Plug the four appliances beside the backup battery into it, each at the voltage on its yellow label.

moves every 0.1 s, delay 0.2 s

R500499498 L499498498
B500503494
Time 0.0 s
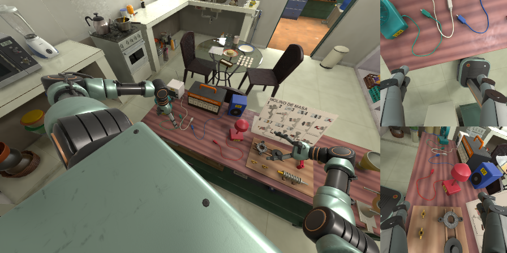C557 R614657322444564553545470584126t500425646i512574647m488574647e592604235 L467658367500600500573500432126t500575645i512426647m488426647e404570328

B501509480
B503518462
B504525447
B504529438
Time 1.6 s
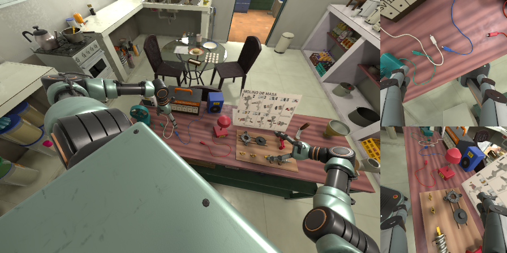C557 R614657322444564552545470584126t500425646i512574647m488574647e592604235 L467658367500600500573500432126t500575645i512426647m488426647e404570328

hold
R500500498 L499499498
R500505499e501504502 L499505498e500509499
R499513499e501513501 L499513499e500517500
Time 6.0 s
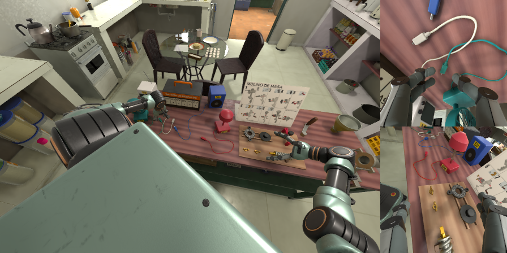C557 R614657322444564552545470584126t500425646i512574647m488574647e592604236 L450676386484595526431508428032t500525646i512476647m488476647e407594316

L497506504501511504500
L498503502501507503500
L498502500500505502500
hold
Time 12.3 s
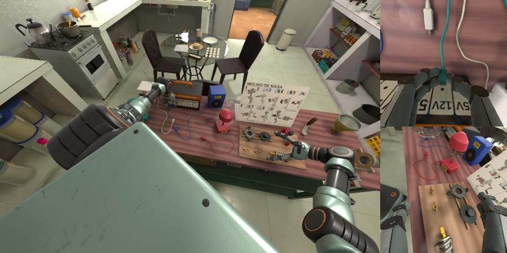C557 R614658322444564552545470584126t500425646i512574647m488574647e592604235 L467677414505598520402500521009t500512645i512485646m488486647e437606328

L501498504
L501498504
L501498504
L501498504
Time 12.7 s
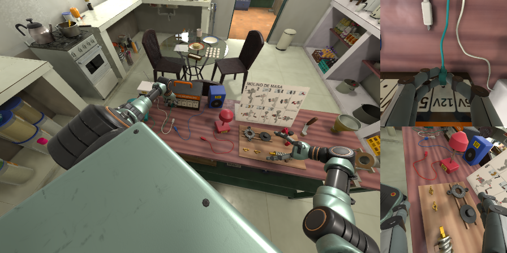C557 R614658322444564552545470584126t500425646i512574647m488574647e592604235 L468677416505598521403500523009t500512645i512485646m488486647e438605329

L501498505
L501498505
L501498506
L502498507t500470482i500526487m500529485
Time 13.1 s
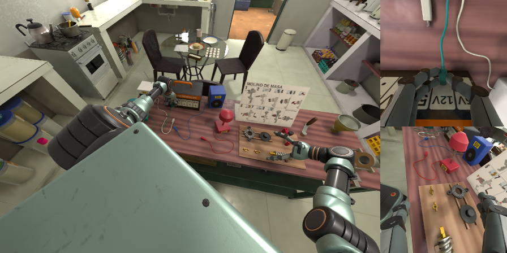C556 R614658322444564553545470584126t500425646i512574647m488574647e592604236 L468677418505598521403500523009t500512645i512485646m488486647e441605331

L502498506
L501498505
hold
hold
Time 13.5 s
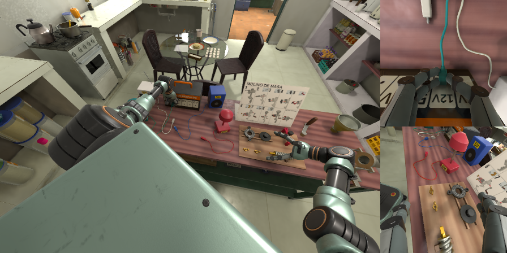C556 R614657322444564553545470584126t500425646i512574647m488574647e592604236 L469677419504598520403500523009t500512645i512485646m488486647e443605333

hold
L501498506
hold
L500498502
L500498497
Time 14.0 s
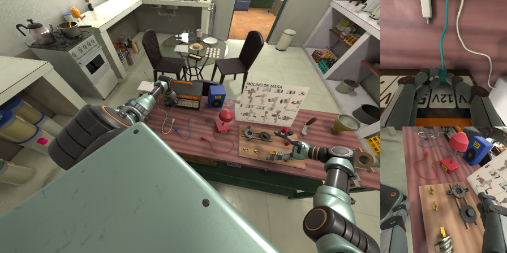C556 R614657323444564553545470584126t500425646i512574647m488574647e592604237 L469677420504598520403500523009t500512645i512485646m488486647e444604333

L499498496
hold
hold
hold
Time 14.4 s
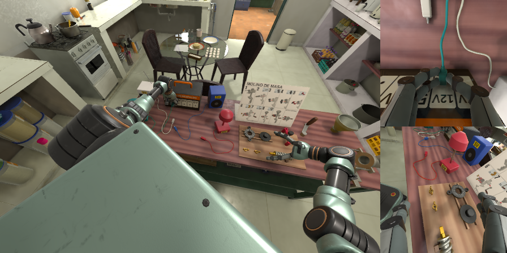C557 R614658322444564552545470584126t500425646i512574647m488574647e592604235 L468677418505598521403500523009t500512645i512485646m488486647e441605331

hold
Lt500477488i500520491m500522490
L500498498t500492497i500507498m500508498
Lt500501500i500499500m500499500
L500498498t500502500i500498500m500498500
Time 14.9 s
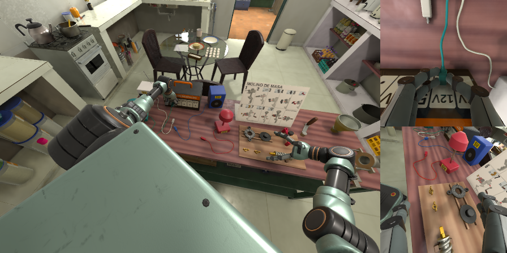C557 R614658322444564552545470584126t500425646i512574647m488574647e592604235 L468677418505598522403500523009t500512645i512485647m488486647e441605331

Lt500503499i500497499m500497499
Li500497499m500497499
Li500498500m500498500
Lt500502500i500500501m500499500
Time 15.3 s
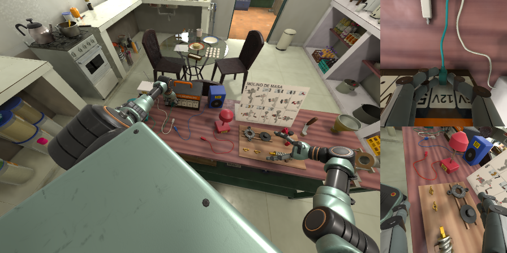C557 R614658322444564552545470584126t500425646i512574647m488574647e592604235 L468677418505598521403500523016t500516645i512482646m488483647e441605331

Li500501500
Lt500502501
Li500501500
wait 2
L499490493t500506500i500494500m500494500
L499482486501499500500
L500481475502494500500
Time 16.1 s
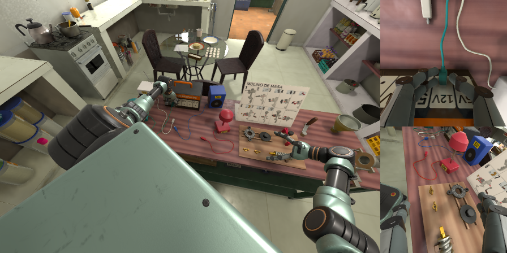C557 R614658322444564552545470584126t500425646i512574647m488574647e592604235 L468677418505598521403500523020t500519646i512482647m488482647e441605331

L503486465504489500500
L506492461506485500500
L508497460508483499500t500501500
L510501460508482498500
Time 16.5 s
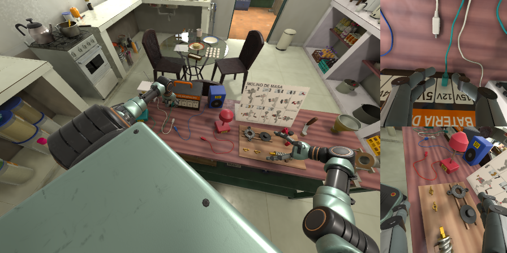C557 R614657322444564552545470584126t500425646i512574647m488574647e592604235 L469671408502597526401498513031t500524646i512476647m488476647e430605325

L510503460507482498500
L509503462506482498500
L509504462504482497500
L509505462502482496500
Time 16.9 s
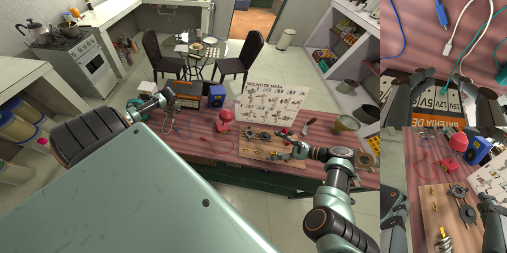C557 R614658322444564552545470584126t500425646i512574647m488574647e592604236 L473671392496593536401500488032t500525646i512476647m488476647e420607315

L509506462501482496500
L509507464499483497500
L508509468498485498500
L505511476498490498500
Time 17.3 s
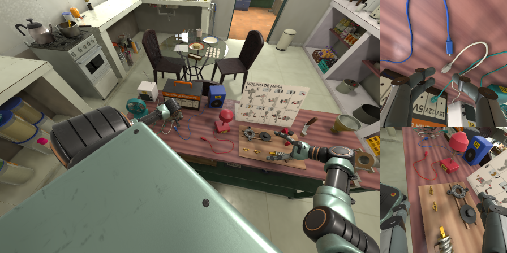C557 R614658322444564552545470584126t500425646i512574647m488574647e592604236 L476674377491592537407506463032t500525646i512476647m488476647e420613306

L503512483498495499500
L501508491
hold
hold
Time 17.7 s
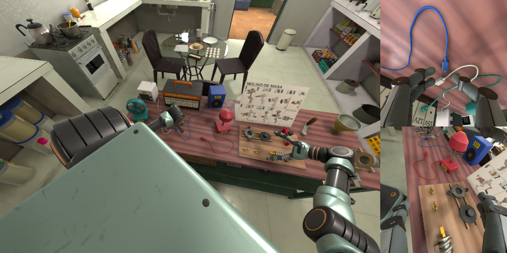C556 R614658322444564552545470584126t500425646i512574647m488574647e592604236 L478679369489594533412506452032t500525646i512476647m488476647e424618298

hold
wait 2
L499505501495499499500t500497499i500502499m500502499
L498512503491499499500t500492497i500506498m500506498
L498516505489500499500t500496499i500502499m500502499
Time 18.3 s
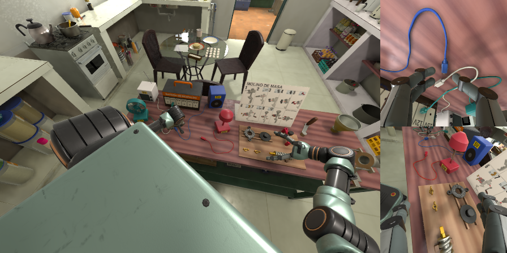C556 R614658322444564552545470584126t500425646i512574647m488574647e592604236 L478679368489594533412506452032t500525646i512476647m488476647e424619297

L499515504491500499500t500493498i500505499m500506499
L499512502494500499500t500502501i500499501m500499501
L499510500t500498500i500501500m500502500
L499507500t500504502i500498501m500498501
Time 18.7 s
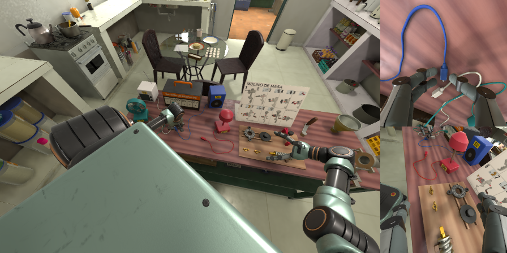C557 R614658322444564552545470584126t500425646i512574647m488574647e592604236 L477686370490598519413501451020t500518644i512481645m488481645e427619302

L498505500500500500500
L499502500
hold
hold
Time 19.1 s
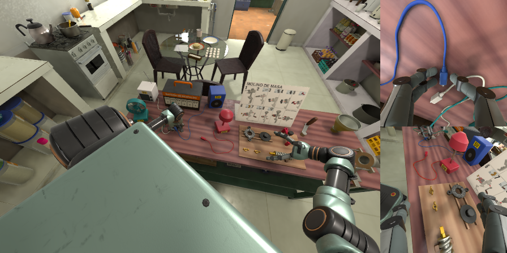C556 R614658322444564552545470584126t500425646i512574647m488574647e592604236 L477689371490598518413500451025t500521645i512479646m488480646e429620302

hold
Lt500495500i500504501m500504501
Lm500504500
Lt500494500i500505500m500505500
Lt500495500i500506500m500506500
Lt500495500i500506500m500505500
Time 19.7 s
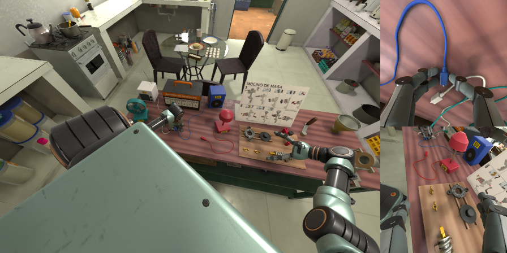C556 R614658322444564552545470584126t500425646i512574647m488574647e592604236 L477689371490598518413500451019t500518646i512482647m488483647e429620302

Lt500499500i500506500m500506500
Lt500493497i500505498m500505498
Lt500480490i500514493m500514493
Lt500469482i500522488m500522488
Lt500468480i500524487m500524487
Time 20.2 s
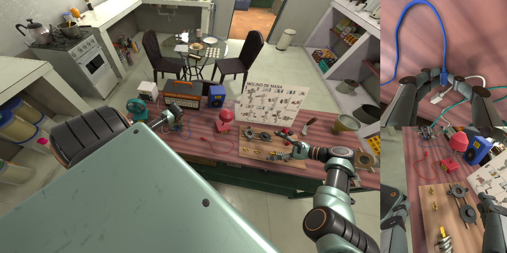C556 R614658322444564552545470584126t500425646i512574647m488574647e592604236 L477689371490598518413500451012t500515646i512486647m488487647e429620302

Lt500469481i500524488m500524488
hold
Lm500525488
hold
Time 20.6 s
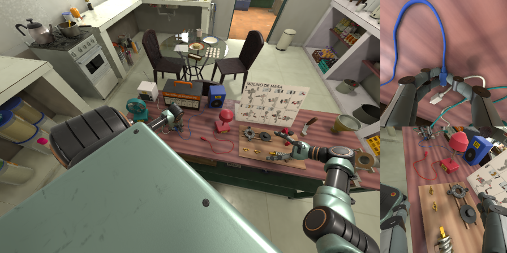C557 R614658322444564552545470584126t500425646i512574647m488574647e592604236 L477689370490598518413500451009t500513645i512487646m488487646e429620302

hold
L500489501500501500500
L500478505500504500500
L499472512502510500500
L499473518503515501500
L499478524505517502500
L500483528507518503500
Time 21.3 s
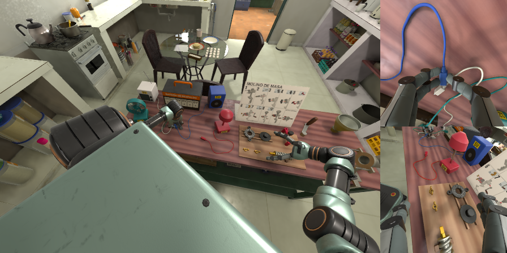C557 R614658322444564552545470584126t500425646i512574647m488574647e592604236 L477683373491598519410500457009t500513645i512487646m488487646e426617305

L500487531507518503500
L499489533506518504500
L499492533504518504500
L500494533501518503500
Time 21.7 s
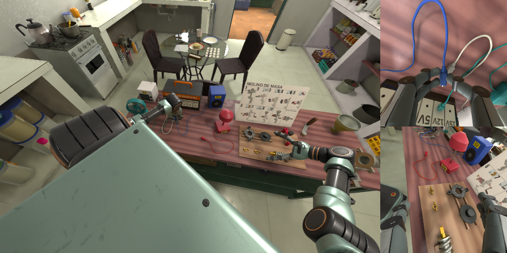C557 R614658322444564552545470584126t500425646i512574647m488574647e592604236 L477675385494596529402500481009t500513645i512487646m488487646e425613311

L501497534498518502500
L501499533495517500500
L502503530493514499500
L502505525493509498500
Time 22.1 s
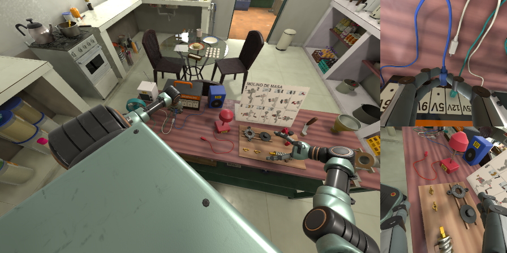C557 R614658322444564552545470584126t500425646i512574647m488574647e592604236 L477673399498595532400495506009t500513645i512487646m488487646e430611318

L503507519494504498500
L503506512496501499500
L502503506
hold
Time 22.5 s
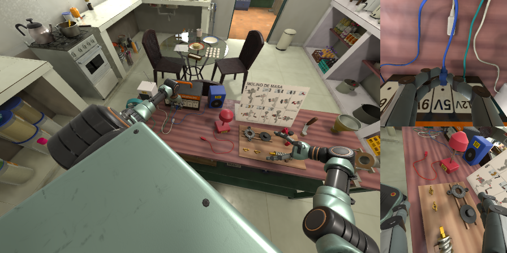C557 R614658322444564552545470584126t500425646i512574647m488574647e592604235 L478676410504598522402499520009t500513645i512487646m488487646e440609326

hold
hold
L500498500501500500500
L500498502501500499500
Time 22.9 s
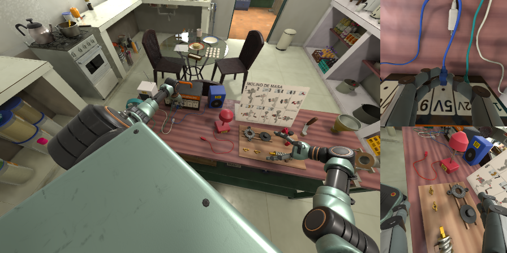C557 R614658322444564552545470584126t500425646i512574647m488574647e592604235 L478677412504598520402500521009t500513645i512487646m488487646e443609328

L501498503501500499500
L501498504
L501498504
L501499504
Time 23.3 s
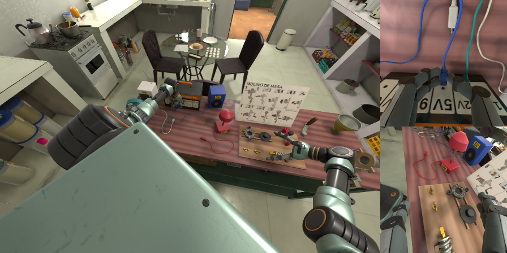C557 R614658322444564552545470584126t500425646i512574647m488574647e592604235 L479677413505598521402500521009t500513645i512487646m488487646e444609328

L501499504
L501498504
L501498505
L501498506
